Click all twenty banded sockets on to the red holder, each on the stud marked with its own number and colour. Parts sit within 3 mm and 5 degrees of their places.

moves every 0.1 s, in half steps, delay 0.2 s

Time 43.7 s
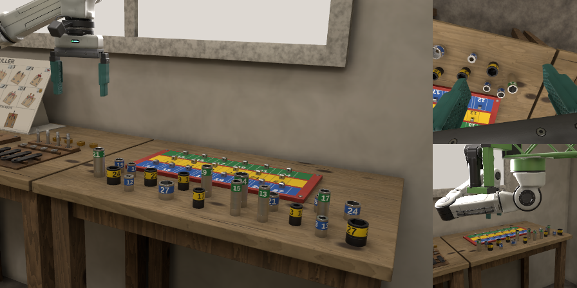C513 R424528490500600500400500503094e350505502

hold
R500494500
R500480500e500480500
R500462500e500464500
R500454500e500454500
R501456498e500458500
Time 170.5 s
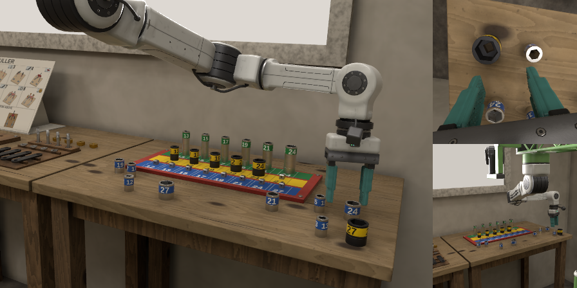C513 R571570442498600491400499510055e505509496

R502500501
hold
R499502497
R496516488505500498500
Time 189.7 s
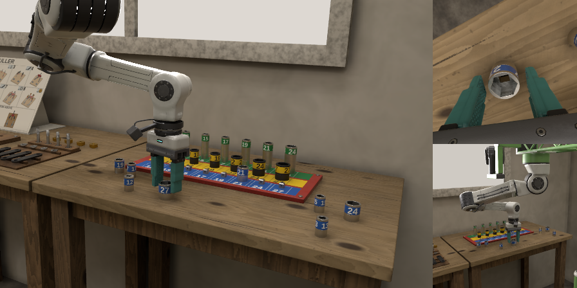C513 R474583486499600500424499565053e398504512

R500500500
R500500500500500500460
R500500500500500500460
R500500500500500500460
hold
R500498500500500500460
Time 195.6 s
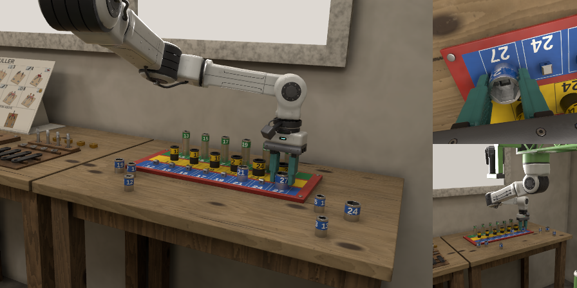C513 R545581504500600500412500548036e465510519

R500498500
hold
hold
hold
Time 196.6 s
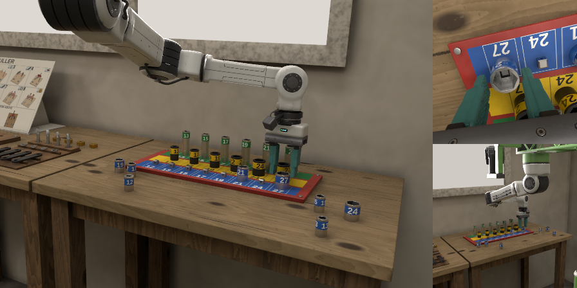C513 R546572504500600498410501543043e466505520

R555502433490478503500
R556516431492480504500
R554518435492482504500
R546516445493484502500
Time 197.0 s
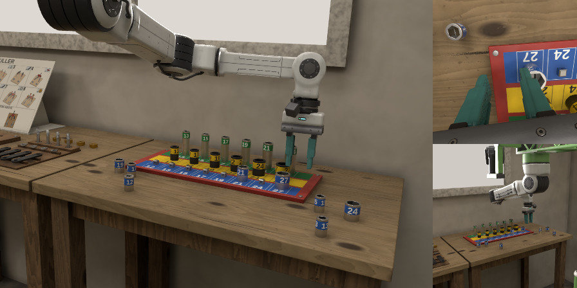C513 R558568489497600491404500527039e479506515

R536512456494486500500
R520506475
R507502492500498500500
hold
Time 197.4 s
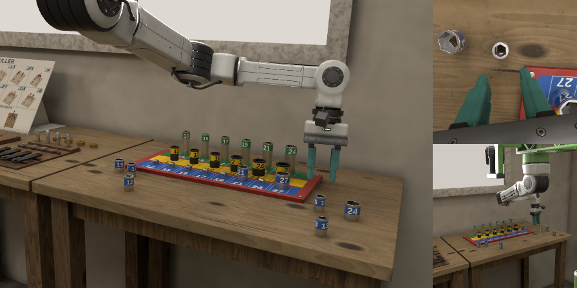C513 R565571480497599486402500518039e487510510

hold
R487506478507500498500e499494504
R479514460514500497500
R483532466517500496500
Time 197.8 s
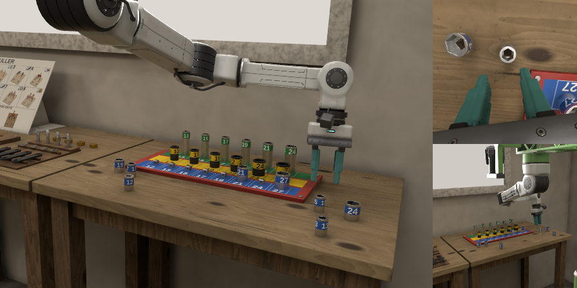C513 R565572478498599488402500517039e487509510

R490550486516500497500
R495552496511500500500
R498540499506500500500
R500522500
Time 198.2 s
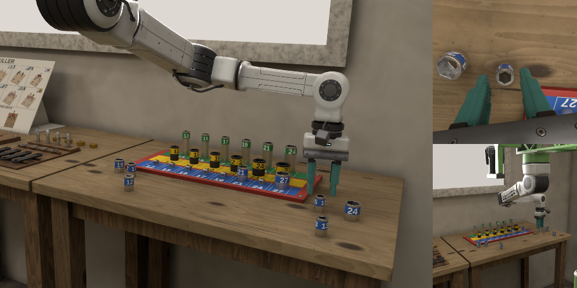C513 R562579474500600499402500518039e488512509

hold
hold
R500500500498500499461
hold
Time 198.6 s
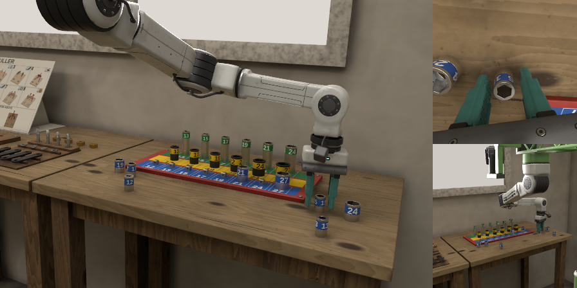C513 R562584474499600500402499518039e488513508

R500500500500500500500
R500498500
hold
hold
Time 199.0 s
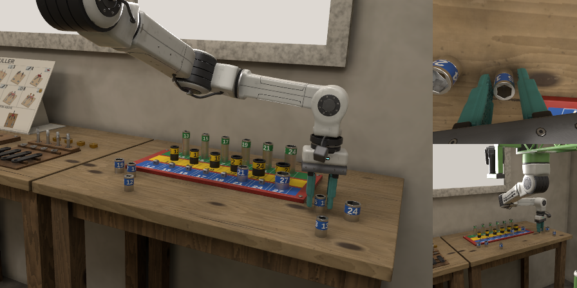C513 R562584474500600500402500518025e488514508

hold
hold
R500472500e501480509
R494444504
R473436522
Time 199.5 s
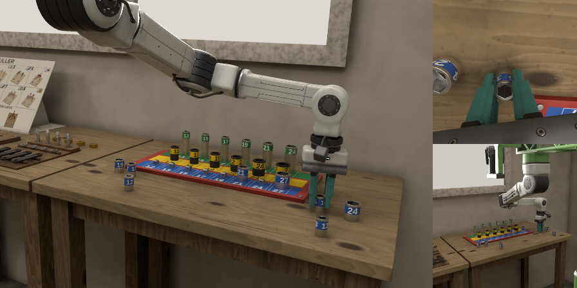C513 R562583474500600500402500518022e488512509

R447446540500502500500
R428464554e422480543
R418482559e410486541
R415490562e406494533
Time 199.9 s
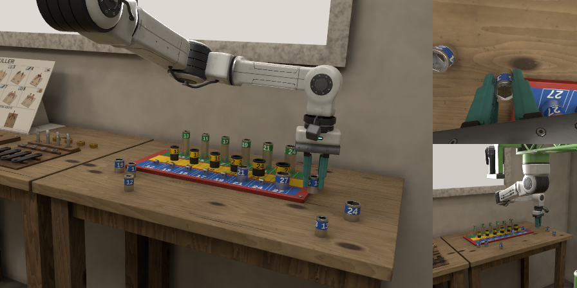C513 R552570481501600500402500518022e477507516

R414492564e402496528
R414492564499502502500e402490523
R414494564e399488518
R414492564e401484512
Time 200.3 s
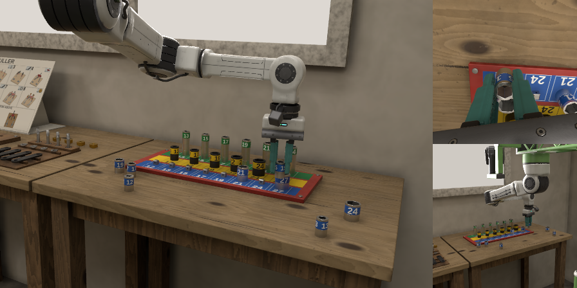C513 R534569495500600500402500519022e456505522

R414492564
R415492562500502500500
R417492563
R416492565e410482490
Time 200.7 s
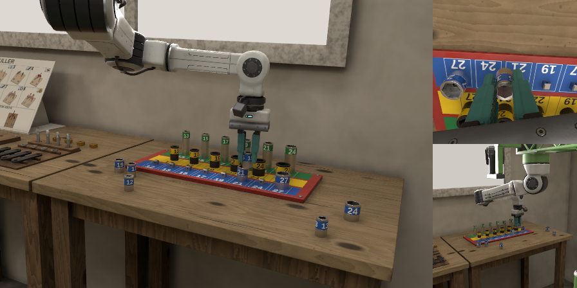C513 R518568507500600500402500520022e434503524

R414492564e411478486
R414492564e415480481
R417494563500502500500e423486478
R426508556e436492478
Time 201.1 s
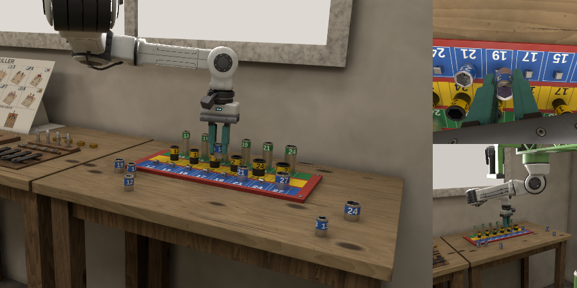C513 R497566523500600500402500520022e415499521

R441526544
R464540527
R485546512
R497532501
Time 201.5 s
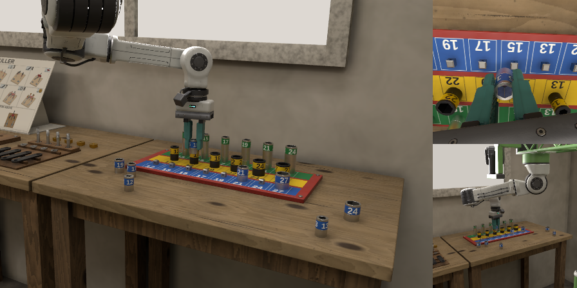C513 R485569532500600500402500521022e404500516

R500510500502500501500
hold
hold
R500504500500502500500
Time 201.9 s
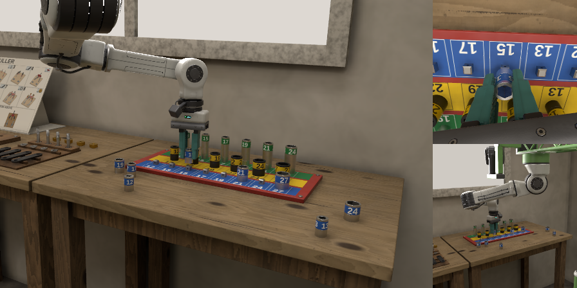C513 R484575533500600500402500521022e404502516

R502508501
R502512501
R500514500
R499516497
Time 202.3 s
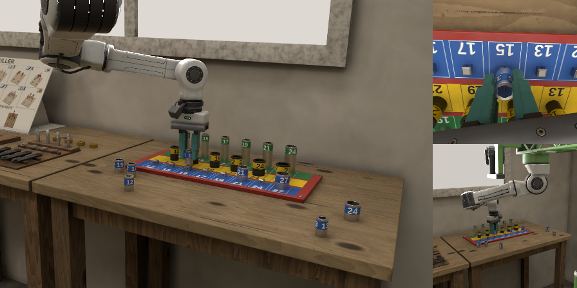C513 R484576533500600500403500522022e405503516

R501516498
R500514500
R500516500
R500516500
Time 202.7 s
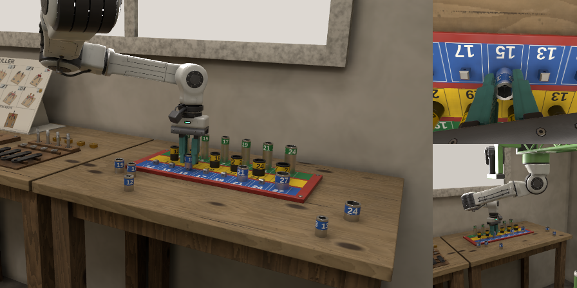C513 R484579533500600500403500522022e405505515

R500516500
R500518500
R500520500
R500524500
R500526500
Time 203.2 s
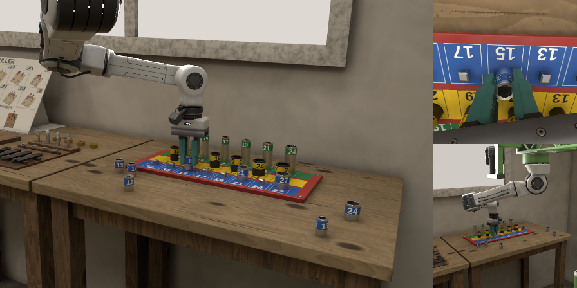C513 R484580533500600500403500522022e405506515

R500528500
R500526500
R500524500500500500500
hold
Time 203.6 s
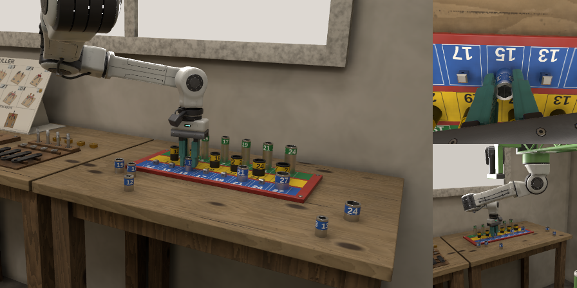C513 R484581533500600500403500522022e405506515

hold
R500510500e502498501
R499498502
R499496502
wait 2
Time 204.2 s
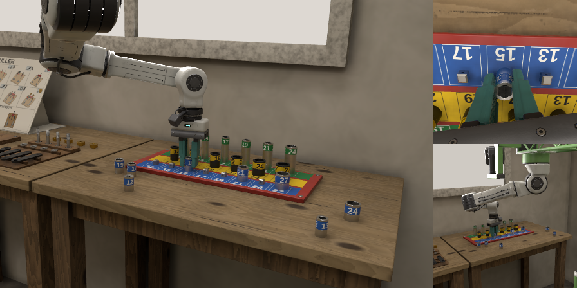C513 R484581533500600500403500522022e405506515

R500498500
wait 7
R500500500500500500510
R500500500500500500507
hold
hold
hold
hold
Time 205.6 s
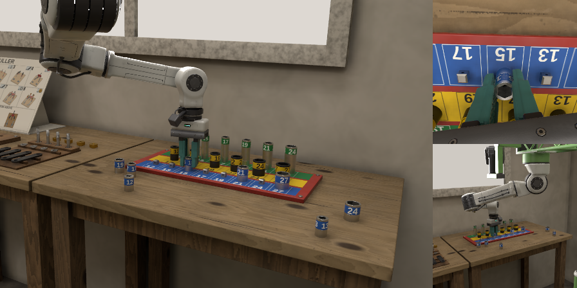C513 R484581533500600500403500522029e405505515

hold
hold
R500462500497496501500
R494426500496492500511
R469424497494490500500
